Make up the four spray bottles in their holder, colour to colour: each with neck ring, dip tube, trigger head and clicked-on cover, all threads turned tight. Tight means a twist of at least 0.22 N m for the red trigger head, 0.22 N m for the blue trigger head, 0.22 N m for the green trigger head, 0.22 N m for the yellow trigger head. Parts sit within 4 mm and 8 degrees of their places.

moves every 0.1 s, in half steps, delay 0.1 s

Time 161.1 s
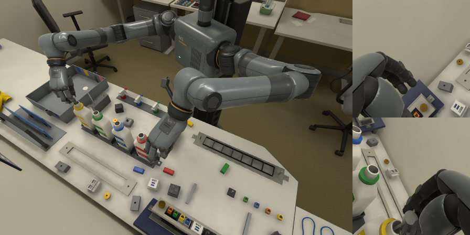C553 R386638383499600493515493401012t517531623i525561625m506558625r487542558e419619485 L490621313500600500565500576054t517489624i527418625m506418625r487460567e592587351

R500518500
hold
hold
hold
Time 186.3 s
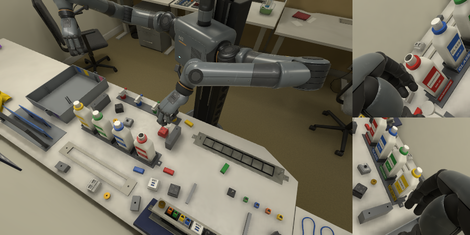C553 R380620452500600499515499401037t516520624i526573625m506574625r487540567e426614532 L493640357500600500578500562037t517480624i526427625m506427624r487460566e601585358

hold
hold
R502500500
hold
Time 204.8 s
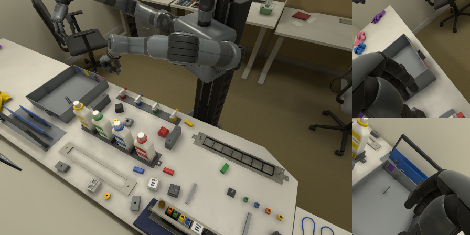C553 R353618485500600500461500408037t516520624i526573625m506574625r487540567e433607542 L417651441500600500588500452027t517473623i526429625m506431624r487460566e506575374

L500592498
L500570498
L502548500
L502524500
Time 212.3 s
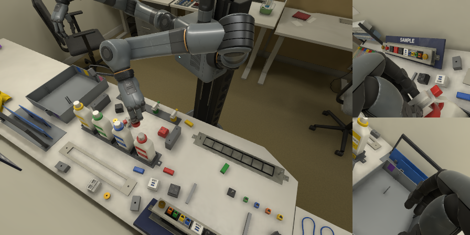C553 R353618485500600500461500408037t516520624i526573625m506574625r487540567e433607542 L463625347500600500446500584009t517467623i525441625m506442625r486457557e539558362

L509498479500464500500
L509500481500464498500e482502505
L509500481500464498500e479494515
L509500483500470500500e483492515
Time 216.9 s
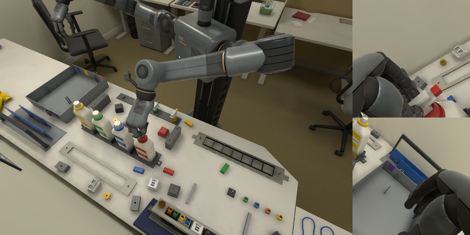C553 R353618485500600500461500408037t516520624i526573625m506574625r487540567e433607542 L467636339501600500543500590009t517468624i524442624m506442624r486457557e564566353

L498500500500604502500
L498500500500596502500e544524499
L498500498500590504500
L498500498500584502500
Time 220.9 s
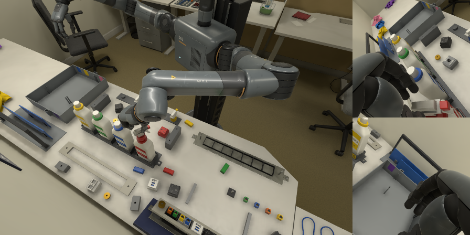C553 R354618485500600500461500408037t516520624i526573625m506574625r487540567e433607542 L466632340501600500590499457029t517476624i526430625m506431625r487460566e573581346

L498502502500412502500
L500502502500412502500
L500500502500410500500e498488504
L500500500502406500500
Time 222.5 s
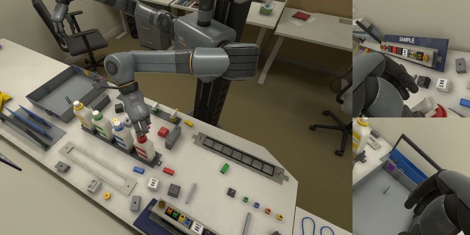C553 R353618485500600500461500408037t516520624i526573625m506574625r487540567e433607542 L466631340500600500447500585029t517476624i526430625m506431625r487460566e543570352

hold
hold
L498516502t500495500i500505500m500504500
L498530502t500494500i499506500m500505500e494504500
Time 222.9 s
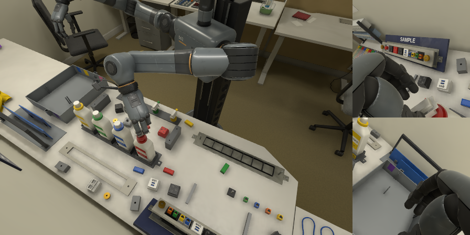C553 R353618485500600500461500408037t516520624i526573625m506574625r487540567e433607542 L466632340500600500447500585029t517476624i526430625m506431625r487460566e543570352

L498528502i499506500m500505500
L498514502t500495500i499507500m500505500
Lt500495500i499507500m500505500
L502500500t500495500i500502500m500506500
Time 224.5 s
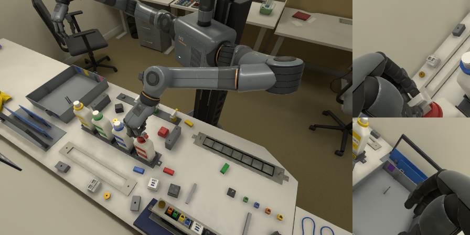C553 R353618485500600500461500408037t516520624i526573625m506574625r487540567e433607542 L466637340501600500576499564011t517468623i525440625m506441624r487459563e574578348

L500498498500592502500
L498498498500588502500t500491498i499507498m500502499r500500499
L498496498500586502500
L498496498500588500500t500489497i499508498m500503499r500500498e469512486
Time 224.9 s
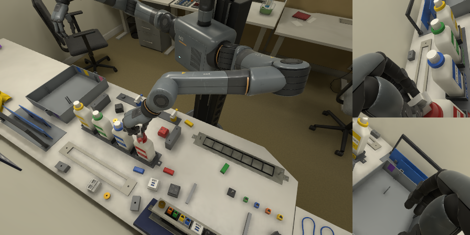C553 R353618485500600500461500408037t516520624i526573625m506574625r487540567e433607542 L466637340500600500600500501011t517468623i525440625m506441624r487459562e579581348

L500496500498592500500t500488497
L500500502500598500500t501487496i499509497m500504498r500499498
L498498502500600500500t501485496i499510497m500505498
L498500502500586500500
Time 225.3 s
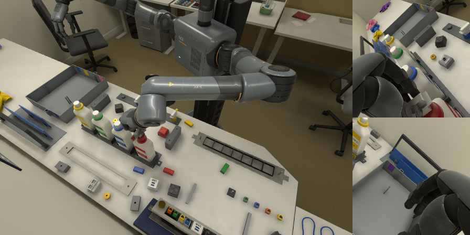C553 R354618485500600500461500408037t516520624i526573625m506574625r487540567e433607542 L466637340500600500577500437010t516467623i525441625m506441624r487458560e570584345

L500500500500566500500t502483495i499511496m500506498r500500498
L502500500498536500500
L502498500498512500500t502482494i499512496m500507497
Lt502481493m500508496r500499499
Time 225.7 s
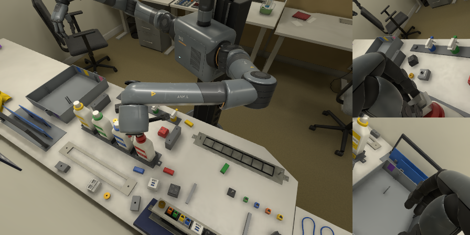C553 R353618485500600500461500408037t516520624i526573625m506574625r487540567e433607542 L465637341499600500546501411009t516467624i525441625m506441624r487458558e558587343

L502500500500500498500
L500500500
hold
Lt502485495i499509496m500506497r500500499
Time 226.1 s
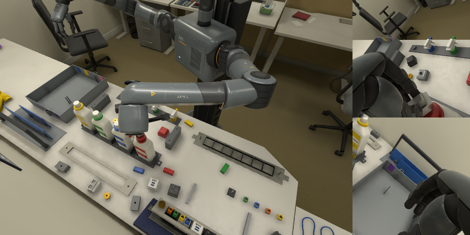C553 R353618485500600500461500408037t516520624i526573625m506574625r487540567e433607542 L466637341500600501546500411009t516467624i525441625m506441624r486457558e558587343

Lt501495499i500503499m500502499
Lt500501500i500499500m500499500r500500501
Lt500501500i500499500m500499500r500500501
Lt500502500i500498500m500498500
Lt500502500i500498500m500497500
Lt500505500i501494500m500494500r500501501
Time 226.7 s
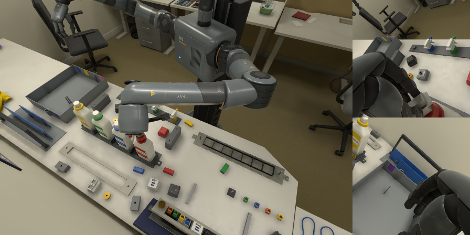C553 R353618485500600500461500408037t516520624i526573625m506574625r487540567e433607542 L466637340500600500546500411013t516469624i525439625m506439624r486457558e558587343

Lt500508499i501491499m500492500r500501504
Lt501506499r500502506
Lt501503500r500502506
Li500499500r500501505
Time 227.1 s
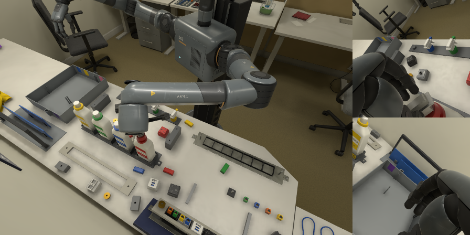C553 R353618485500600500461500408037t516520624i526573625m506574625r487540567e433607542 L466637341500600500546500411028t516476623i526431625m506432624r487459562e558587343

hold
hold
hold
L500496500
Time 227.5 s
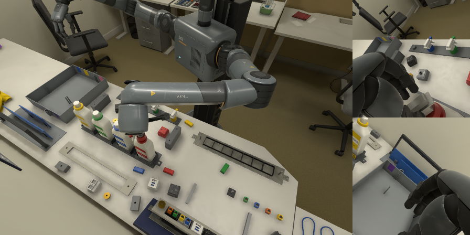C553 R353618485500600500461500408037t516520624i526573625m506574625r487540567e433607542 L466637341500600500546500411030t517477624i526430625m506431624r487460566e558587343

L500480500
L500466500500496500500
L502474500500476500500
L502490500500452500500
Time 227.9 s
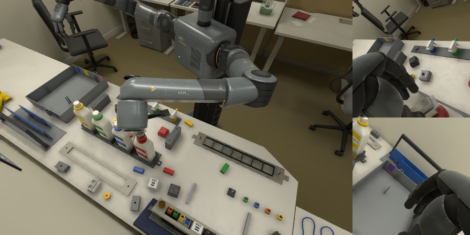C553 R353618485500600500461500408037t516520624i526573625m506574625r487540567e433607542 L465632340500600500549500413030t517476624i526430625m506431624r487460566e558586343

L504500498500426500500e567482512
L504500500502408500500
L502498502502404500500
L500500502500406500500
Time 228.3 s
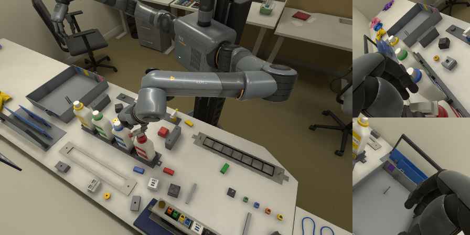C553 R354618485500600500461500408037t516520624i526573625m506574625r487540567e433607542 L466632340501600500589499455030t517476624i526430625m506431624r487460566e571583345

L500500500500410500500
L500500500502410502500
L500502502500408502500
L500502502500406500500e488488501
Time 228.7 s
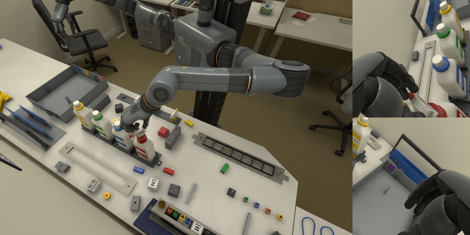C553 R353618485500600500461500408037t516520624i526573625m506574625r487540567e433607542 L466632340501600500598499522030t517476624i526430625m506431624r487460566e580582348

L500500500502402500500
L500502500502398498500
L500504500500396498500
L498500498500394498500e410474497
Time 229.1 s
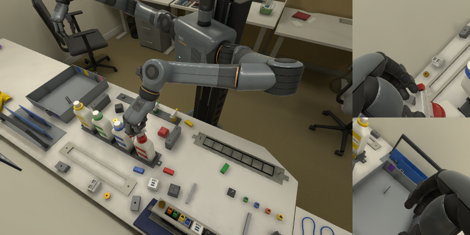C553 R354618485500600500461500408037t516520624i526573625m506574625r487540567e433607542 L466632340500600501557499582030t517476624i526430625m506431624r487460566e574580347

L498500498500394498500
L500502500500396498500
L500502502502402498500e409484513
L502500502502420496500
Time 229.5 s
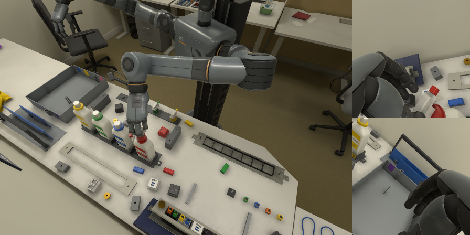C553 R353618485500600500461500408037t516520624i526573625m506574625r487540567e433607542 L466632340499600500483500599030t517476624i526430625m506431624r487460566e555575348

L502500502500444496500e451486517
L500500500500474498500
hold
L502500500
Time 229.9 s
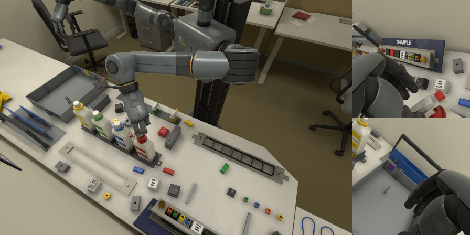C553 R353618485500600500461500408037t516520624i526573625m506574625r487540567e433607542 L466632340500600500451500587030t517476624i526430625m506431624r487460566e543572351

L502500500500500500500
hold
hold
L500518500t500495500i500504500m500504500
L502532500500498500500t500494500i500505500m500505500
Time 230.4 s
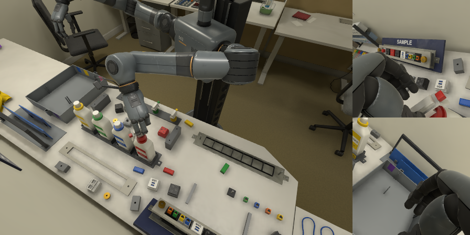C553 R353618485500600500461500408037t516520624i526573625m506574625r487540567e433607542 L466632340500600500451500587030t517476624i526430625m506431624r487460566e543572351

L502528500i500505500m500505500
L500514500t500495500i500505500m500505500
L500506500t500496500i500505500m500505500
Lt500496500i500505500m500505500
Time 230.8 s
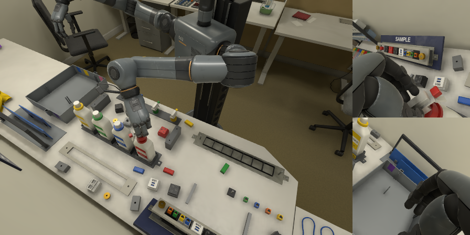C553 R353618485500600500461500408037t516520624i526573625m506574625r487540567e433607542 L466637340500600500451500587018t517470624i525436625m506436625r487460566e543574350

Lt500499500i500501500m500501500
L500500500502506500500t500493498i500503499m500503499r500500499
L500502500500538500500e532496494
L500502498500574502500t501491498i500504499m500504499r500500498
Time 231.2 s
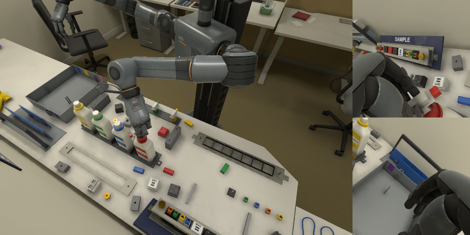C553 R353618485500600500461500408037t516520624i526573625m506574625r487540567e433607542 L466637340500600500452500588014t517469624i525438625m506439625r487460566e543574350

L502500500500596502500i500505499
L502500500500606500500e597518488
L500500500498610500500t500493498r500500499
L498500500498610502500
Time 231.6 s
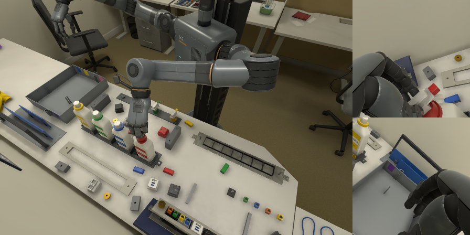C553 R354618485500600500461500408037t516520624i526573625m506574625r487540567e433607542 L466637340500600500515500599011t518467624i525439625m506440625r487460564e559576347

L500500500500610502500t500490497i499506498m500504498r500500499e589522507
L502500500500608502500
L500498500500602504500t500488497i499507498m500505498r500500499
L498498498500592502500
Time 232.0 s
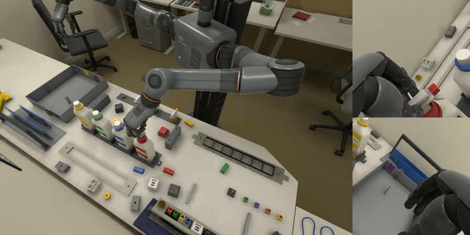C553 R354618485500600500461500408037t516520624i526573625m506574625r487540567e433607542 L466637340501600500583499556010t518467624i525439625m506441624r487460563e577581348

L498498498500586502500t500486496i499508498r500499499
L500498498500584502500t500485495i499509497m500507497
L500498500498584500500t501484495i499510497r500500499
L500496500498588500500t501483494m500508497r500500499e457520480
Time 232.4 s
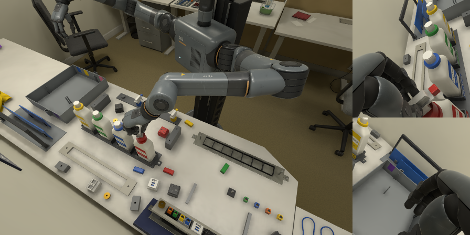C553 R353618485500600500461500408037t516520624i526573625m506574625r487540567e433607542 L466638340500600500600500493010t517466624i525440625m506441625r487459562e579582348

L498498502500590500500t502482494i499510497
L498500502500578502500t501481493i499511496m500509496r500500499
L500498500500564500500t500480492i499513495
L502498500500556498500t498479492i499514495
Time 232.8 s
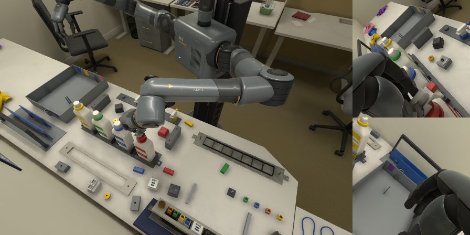C553 R353618485500600500461500408037t516520624i526573625m506574625r487540567e433607542 L466637340499600500577500436009t520466624i525438625m506443624r487459561e568586344

L502500502498552500500t497478492i499516495
L500500502498534500500t496477491i499517494r500499499
L502500500500514498500t495476491
L502500500t494475490i499518493
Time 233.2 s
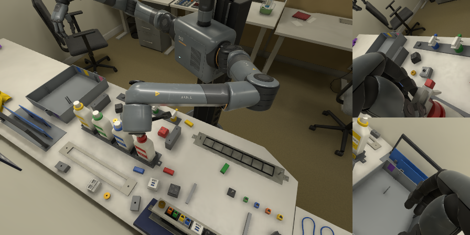C553 R353618485500600500461500408037t516520624i526573625m506574625r487540567e433607542 L466637340499600500551501414009t523467624i525437626m506444623r487459561e560589342

Lt493474489i499519493m500506497r500500499
Lt496479492i499515495m500505498
Lt497492497i500506498m500502499
Lt500501500i500499500m500499500r500500501
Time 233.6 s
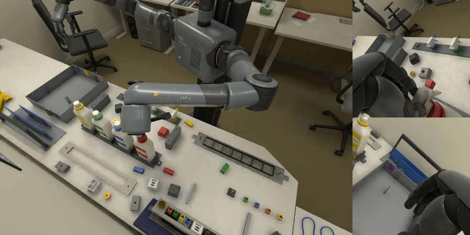C553 R353618485500600500461500408037t516520624i526573625m506574625r487540567e433607542 L466637340500600501551501414009t522467624i525437626m506444624r487458559e559589342

Lt500501500i500498500
Lt500502500i500498500m500497500
Lt499502500i500498500m500497500
Lt499505500i500496500m500493501
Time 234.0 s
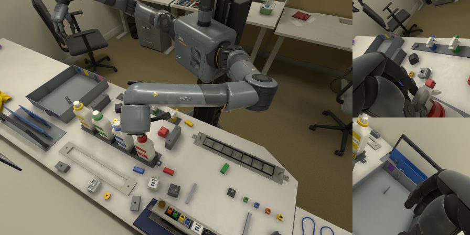C553 R353618485500600500461500408037t516520624i526573625m506574625r487540567e433607542 L466637340500600500550500413014t523469624i525435626m506442623r487458560e559589342

Lt496510500i501491499m500488501r500501503
Lt495510500m500487501r500501505
Lt496506499i500496499
Lt497502499r500501503
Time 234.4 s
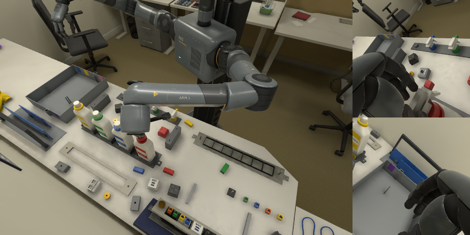C553 R353618485500600500461500408037t516520624i526573625m506574625r487540567e433607542 L466637340500600500550500413034t519479624i526426625m506430625r487459564e559589342

hold
Lt499500500r500500501
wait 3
L500496500
L500480502e496488502
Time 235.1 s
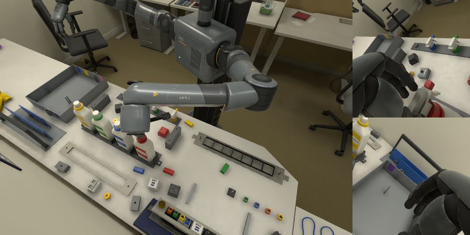C553 R353618485500600500461500408037t516520624i526573625m506574625r487540567e433607542 L466637340500600500550500413036t517480623i526427625m506427625r487460566e559589342

L500462506e500482506
L494454534500494500500e504480506
L484454567500488500500e510480507
L477462587500484500500e508478508
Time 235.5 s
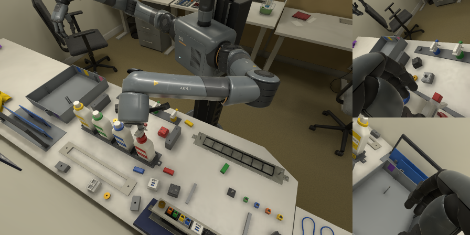C553 R353618485500600500461500408037t516520624i526573625m506574625r487540567e433607542 L465629345500600500552500415036t517480623i526427625m506427625r487460566e559586343

L477478595500484500500e504480508
L476498598500484500500
L475516596502484500500
L477534591502484500500
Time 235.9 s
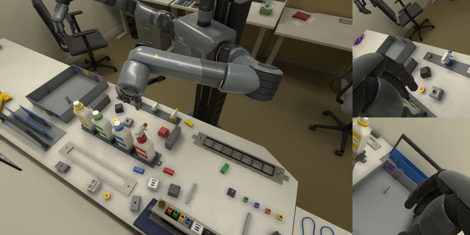C553 R353618485500600500461500408037t516520624i526573625m506574625r487540567e433607542 L459626366500600499562499422036t517480623i526427625m506427625r487460566e560582345

L479550587500484500500
L479558583500484502500e480494501
L479562579502484502500e472492504
L481564579502486500500e464494504
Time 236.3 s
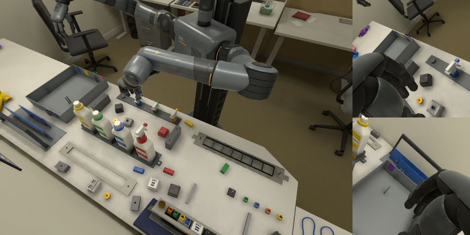C553 R353618485500600500461500408037t516520624i526573625m506574625r487540567e433607542 L454637385500600500571499430036t517480623i526427625m506427625r487460566e556581345

L481566579500486500500e456494507
L478566577500484502500
L478566577500484502500
L480564577500486500500
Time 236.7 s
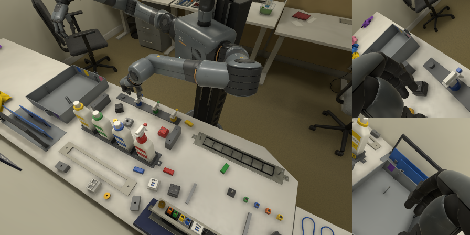C553 R353618485500600500461500408037t516520624i526573625m506574625r487540567e433607542 L450651402500600500579500439036t517480623i526427625m506427625r487460566e547579347

L480564577500486500500
L480564577500486502500
L482562573500486502500
L485550557500488500500
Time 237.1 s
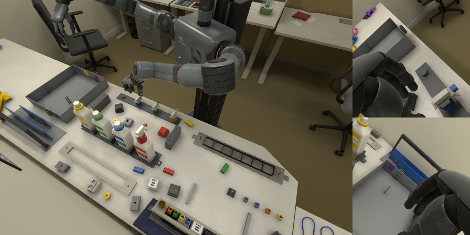C553 R353618485500600500461500408037t516520624i526573625m506574625r487540567e433607542 L446665419501600500585499447036t517479623i526427625m506427625r487460566e531582350

L488534539500490502500
L491518521
hold
hold
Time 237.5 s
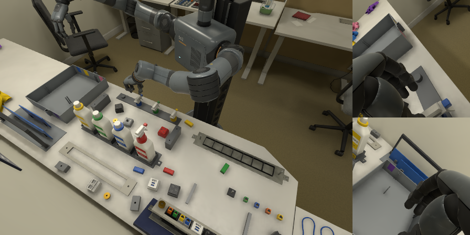C553 R353618485500600500461500408037t516520624i526573625m506574625r487540567e433607542 L443671427500600500588500452036t517480623i526427625m506427625r487460566e522591352

hold
hold
L502514496t500498500i500502500m500502500
L502530494t500496500i500501500
L502540494500498500500t501485497i499507499m500507498r500500498
